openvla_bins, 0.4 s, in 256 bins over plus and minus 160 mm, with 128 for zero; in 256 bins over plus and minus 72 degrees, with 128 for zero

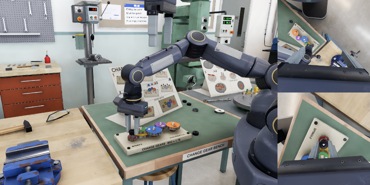R -25 148 837, -1 96 29, -88 -15 46, 25. L 61 -142 584, -1 96 29, -42 26 -87, 110. Base. Camera 449, 1 -96 -29

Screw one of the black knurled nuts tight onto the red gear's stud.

128 128 128 128 140 132 92 128 128 128 128 128 128 255 128 128 128
